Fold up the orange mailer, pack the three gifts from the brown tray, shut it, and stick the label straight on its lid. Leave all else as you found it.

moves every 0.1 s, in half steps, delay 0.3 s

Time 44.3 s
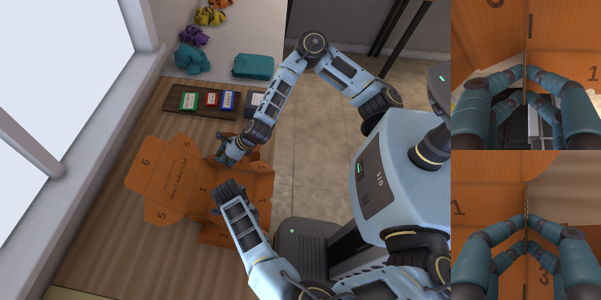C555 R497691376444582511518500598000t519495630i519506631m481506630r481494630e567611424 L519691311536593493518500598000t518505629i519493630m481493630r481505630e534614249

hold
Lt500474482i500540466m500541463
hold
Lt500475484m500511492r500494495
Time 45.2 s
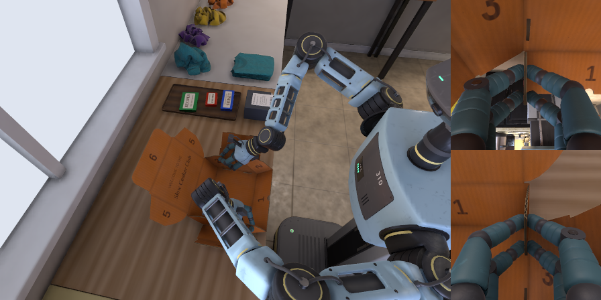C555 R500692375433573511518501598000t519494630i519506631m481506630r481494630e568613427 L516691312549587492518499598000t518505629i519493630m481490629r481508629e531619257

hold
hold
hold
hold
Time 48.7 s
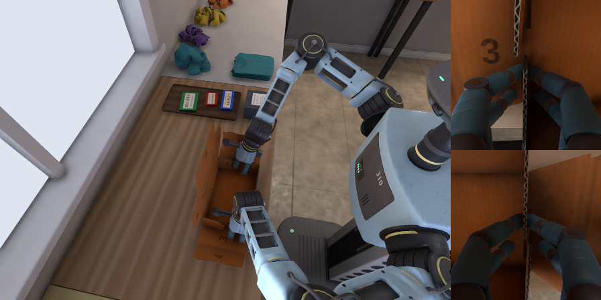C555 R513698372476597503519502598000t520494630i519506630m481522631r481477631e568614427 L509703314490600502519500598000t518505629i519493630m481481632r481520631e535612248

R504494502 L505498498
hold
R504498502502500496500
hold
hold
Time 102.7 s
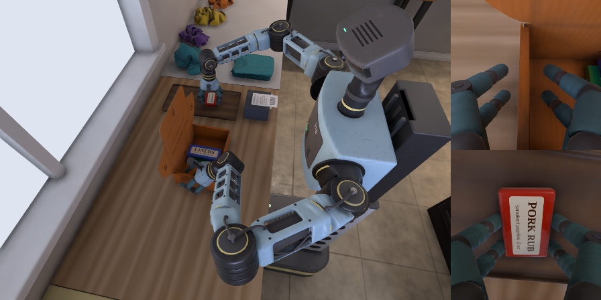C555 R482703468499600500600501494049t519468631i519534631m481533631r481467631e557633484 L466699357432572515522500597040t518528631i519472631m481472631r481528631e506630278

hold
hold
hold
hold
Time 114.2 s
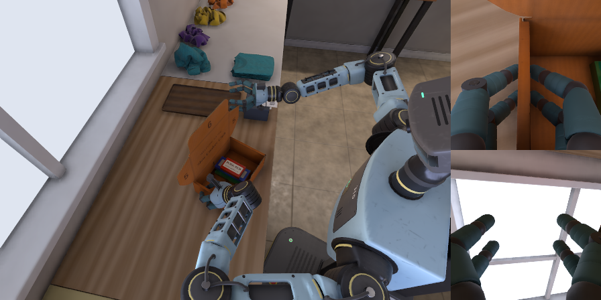C555 R507662429400506500500509400071t519457631i519544631m481543631r481457631e634632429 L484701343442573536556504583002t518509630i519490630m481491631r481509630e492631257

R518496479501492503500t500506500i500495500m500495500r500505500 L503512497504500506500
R528496466504488506500t500505500i500495500m500495500r500505500 L503514497506500507500
R533498460505488509500t500505500i500496500m500496500r500505500
R533498460507488509500t500501500i500498500m500498500r500502500
R534502456506490507500t500507500i500488499m500488499r500511499
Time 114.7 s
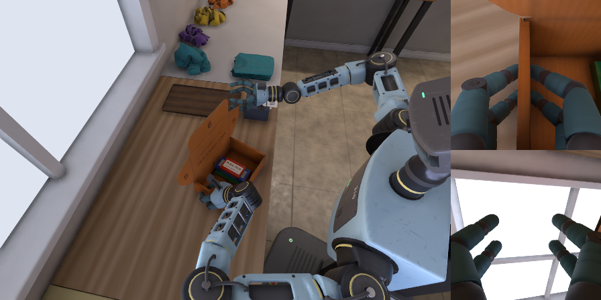C555 R509662428400506498502509400058t519463631i519537631m481537631r481461631e636633428 L484701343441573536555504583003t518509630i519490630m481491631r481509630e492631257

R535504448506488507500t500501500i500498500m500499500r500502500
R536506437r500501500 L502514496
R533506429505494504500
R521508422504492502500i500504500m500509501
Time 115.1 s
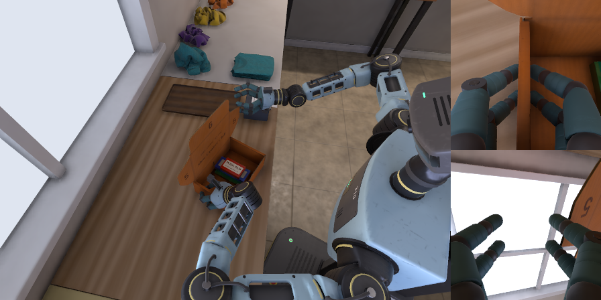C555 R513662422400502493507512401050t519467631i519533631m481532631r481466631e640634427 L484701343442573536555503583003t518509630i519490630m481491631r481509630e492631257

R503506421504484502500i500506500m500512501
R489504434503468499500m500513501
R479502452502452496500i500502500m500511501e458480512 Le497512501
R474500465503434493500i500500501m500509501e432466517 Le497512501
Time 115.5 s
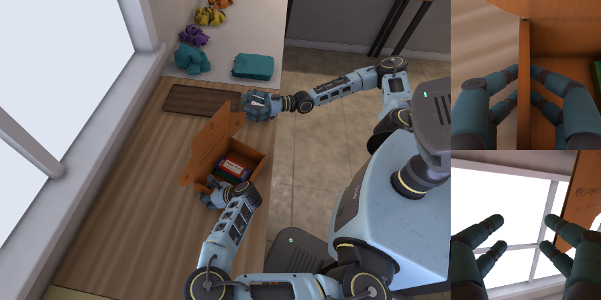C555 R519663413401499489511514402047t519467631i519530631m481526630r481468631e645635426 L484701343441573536555504583003t518508630i519490630m481491631r481509630e492631257

R465502465506412487500e394458520
R460506461506394481500i500499500m500505501e352462515
R457510458507386475500e318478503
R465512461507400475500m500503501e326490489
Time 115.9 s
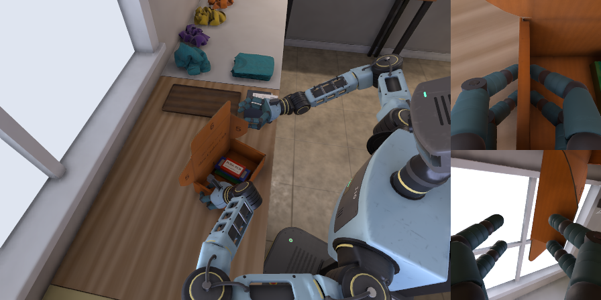C555 R517663404405499469531515406051t519467631i519534631m481535631r481467631e639633428 L484701343441573536555503583003t519508630i519490630m481491631r481509630e492631257

R478508471506432481500m500501500
hold
Rm500499500
R501498494500498500500m500498500
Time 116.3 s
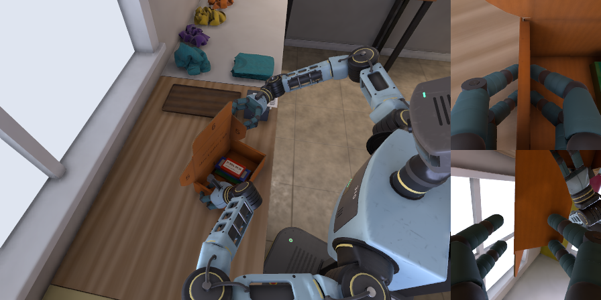C555 R511664398437508423578512438050t519467631i519533631m481538632r481467631e615628429 L484701343442573536556503583002t519509630i519490630m481491631r481509630e492631257

Rm500497500
R498498495500500500500t500504500i500495500m500496499r500504500
R490498483504496495500t500505500m500495499r500505500
R481496468511492490500i500495500m500495500r500500501
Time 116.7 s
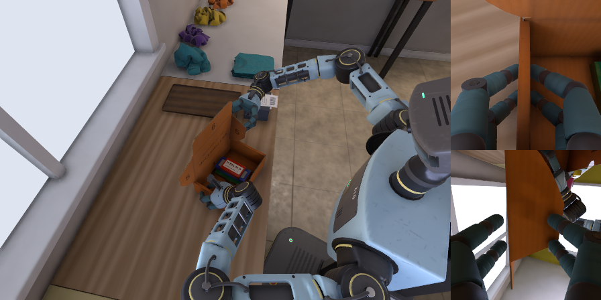C555 R510664396450512414587509451050t519467631i519533631m481537632r481467631e607628428 L484701343442573536556503583003t519509630i519490630m481491631r481509630e492631257

R475494461516488483500t500501500i500495500m500495500r500499500
R472494464519486482500t500499500i500495500m500495500
R475496472519484482500i500495500m500495500
R478496480518484484500i500495500m500501500
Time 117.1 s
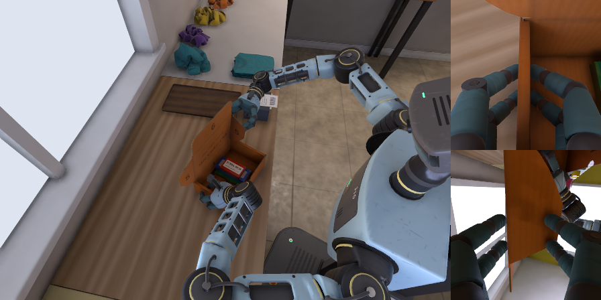C555 R510664395452514413588508453042t519471631i519529631m481534631r481469631e605628427 L484701343442573536556504583002t519509630i519490630m481491631r481509630e492631257

R481496488518486484500i500495500m500502500
R483496493517492486500i500495500e465490485
R486496496513496490500i500500501m500499500e478498491
R489498500507498494500t500506499i500492498m500490499r500510499
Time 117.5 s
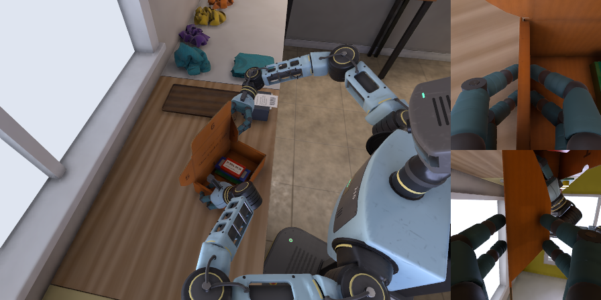C555 R506664390463528411592503462037t519470631i519523631m481530631r481468631e596623424 L484701343442573536556503583002t519509630i519490630m481491631r481509630e492631257

R492498503
R492498503t500505499i500492497
R493498506t500505499i500492497m500491498r500510498
R495498507t500506499i500491497m500491498r500510498
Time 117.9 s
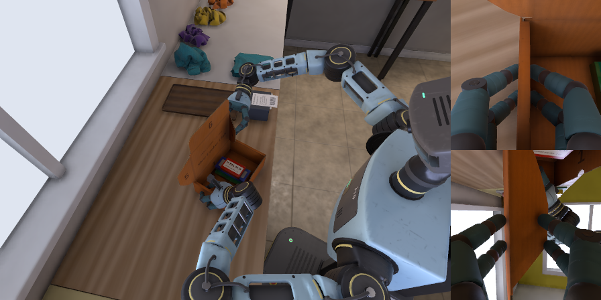C555 R504664390467535412594501465034t519471631i519521631m481530631r481468631e594622423 L484701343442573536556503583003t519509630i519490630m481491631r481509630e492631257

R497496507t500506499i500490497m500491497r500511497
R499496506500502500500t500506499i500489497m500491498r500512497
R501498503500510504500t500506499i500488497m500491498r500513497
R502500501503522508500t500507499i500488496m500492498r500513497
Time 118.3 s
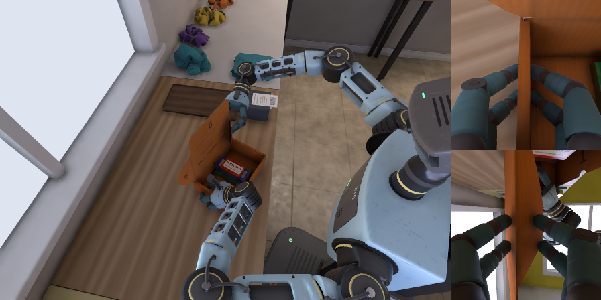C555 R503663391467535412594500465019t519478629i519514629m481520629r481476630e592623422 L484701343442573536556503583003t519509630i519490630m481491631r481509630e492631257

R505502498505534513500t500508498i500487495m500492498r500514496
R506502496506542516500t500508498i500486494m500491497r500514496
R506506496506546518500t500508498i500484493m500490497r500514495
R506508496507550518500t500508498i500484493m500491497r500513495
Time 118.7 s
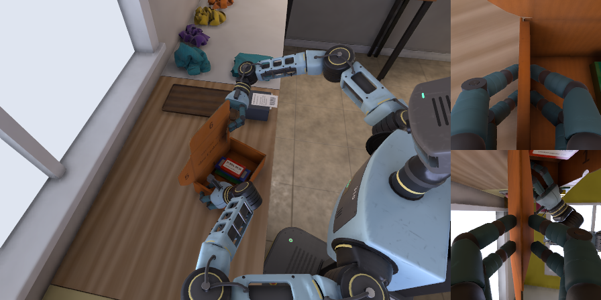C555 R502663391463535414592501461009t519484629i519509629m481512628r481482629e595623423 L484701343442573536556503583002t519509630i519490630m481491631r481509630e492631257

R507510494507550518500i500483492m500492497r500514495
R507510494508550517500t500509496i500482491m500492496r500516493
R504510495505538513500t500510496i500482490m500491496r500518492
Rt500512495i500482490r500519491
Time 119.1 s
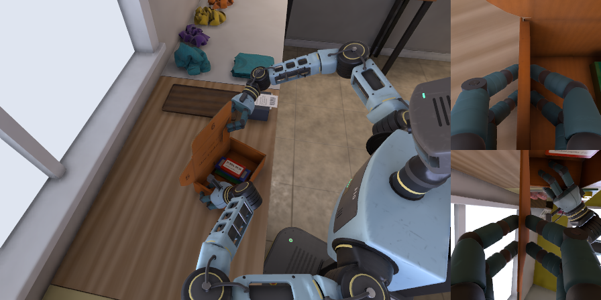C555 R502664391442533426580510441001t519488629i519505628m481506626r481486629e607622427 L484701343442573536556503583003t519509630i519490630m481491631r481509630e492631257

Rt500513494i500481489m500490495r500520490
Ri500481489m500490495r500521489
Rt500515493i500480488m500489494r500523488
Ri500479487m500488493
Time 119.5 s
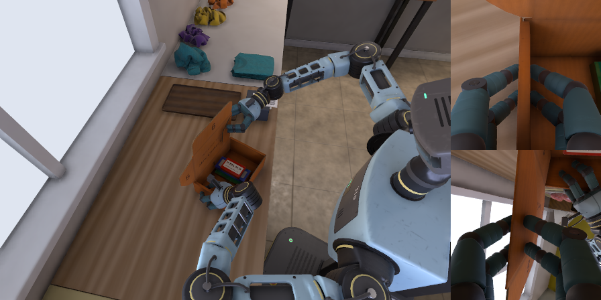C555 R503664390425530442564518426001t519487629i519504628m481504626r481486630e617624429 L484701343442573536556503583003t519509630i519490630m481491631r481509630e492631257

Rt500516492i500478487m500487493r500525487 L502512496t500483491i500526484m500526484r500475485
Rt500517492i500477486m500486493r500526486 L502504496502500505500t500498499i500503499m500503499r500497499
Rt500518491i500476485m500485492r500527485 L503494497501500503500t500502500i500498500m500498500r500502500
Rt500518490i500475484m500484491r500528484 L504478495502500501500t500504500i500496500m500496500r500504500
Rt500519490i500474483m500483490r500529483 L510454491503500499500t500509500i500491500m500490500r500509500
Rt500520489i500474482m500483489r500530482 L520418485505502498500t500524500i500479500m500477499r500523500e505458463
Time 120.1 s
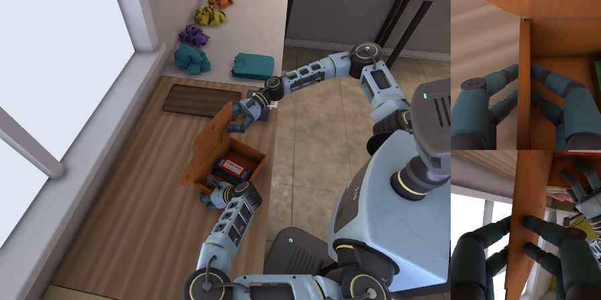C555 R503664390424530443564518425000t518487629i519504628m481504626r481486630e617624429 L484701343442573536556503583005t519510630i519489631m481490631r481511630e492631257

Ri500473481m500482488r500531481 L519398476507510494500t500520501i500482500m500481500
Rt501521488i500472480m500481487r500531480 L506388466507522494500t500512501r500513500
Rt501522488i500471480m500480487r500532479 L473400456507544494500r500504500
Rt500522487i500471479m500479486r500533478 L429422448506570496500
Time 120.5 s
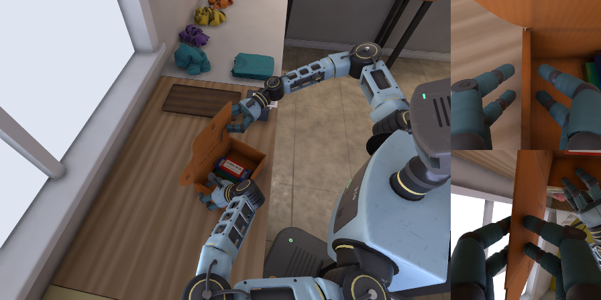C555 R503664390424530443564518425000t518487629i519504627m481504625r481486630e617624429 L486693342443573537556502583035t519527631i519475631m481475631r481525631e493629254

Rt500523487i500470478r500534477 L395444446507588499500
Rt500524486i500469477m500478485r500535476 L377460447510592502500
Rt500524485i500469476m500477484r500536475 L373468450513588506500
Rt500525485i500468475m500476483r500537474 L372470464514586508500
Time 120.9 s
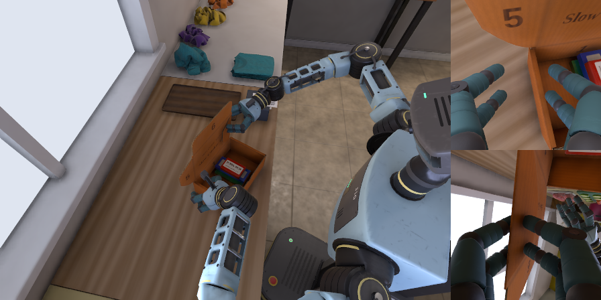C555 R503664390424530443564518425000t518487629i519503627m481503625r481486630e617624429 L479678334461575554579497561050t519533632i519467631m481467631r481533631e500623230

Rt500526484i500467474m500475482r500537473 L371470482512590507500
Ri500467473m500475481r500538471 L382468506512594507500
L407468539513588506500
L442470564513572506500
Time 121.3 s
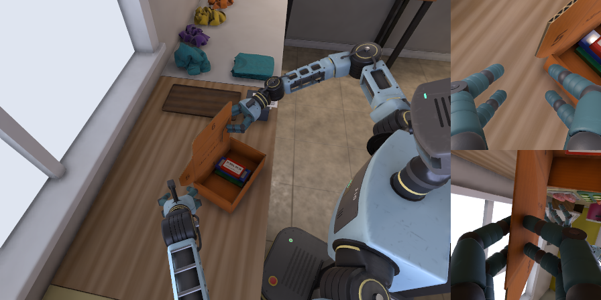C555 R503664390424530443563518425000t518487629i519503627m481503625r481486630e617624429 L462674328486572568597497524050t519533632i519467631m481467631r481533631e504626222

L485480576511546505500
L516490564506518502500
L539498525501488503500
L549500486499464502500
